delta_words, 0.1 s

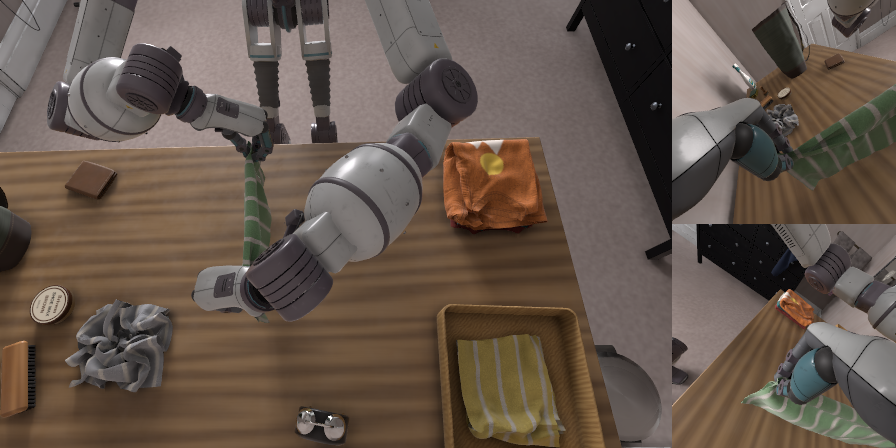R -218 661 481, -3 100 0, 100 3 -1, 0, tips 18 43 154, 30 59 154, 6 60 155. L -214 661 152, -7 100 1, 100 7 0, 0, tips 22 -45 153, 30 -64 155, 7 -62 153. Base. Camera 1641, -5 91 41, 100 6 0

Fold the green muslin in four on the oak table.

R right 13 down 15 tipleft 2t508540482i498477489m502487493 L right 13 down 14 tipleft 1 open 1t504463483i498527487m500510494 B500500500
